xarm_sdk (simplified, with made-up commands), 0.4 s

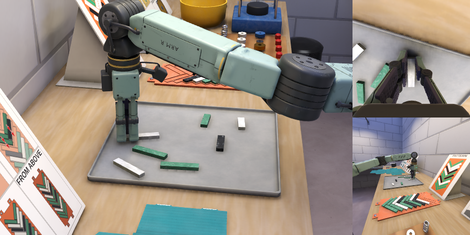R 816 119 25, 0 0 -100, 30 -95 0, 14. Base. Camera 564 1111 586, 13 -88 -46, -99 -15 1
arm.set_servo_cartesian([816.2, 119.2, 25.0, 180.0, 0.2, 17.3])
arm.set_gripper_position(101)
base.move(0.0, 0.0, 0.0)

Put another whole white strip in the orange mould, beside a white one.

arm.set_servo_cartesian([815.1, 107.4, 45.7, 180.4, 0.0, 15.3])
arm.set_gripper_position(3)
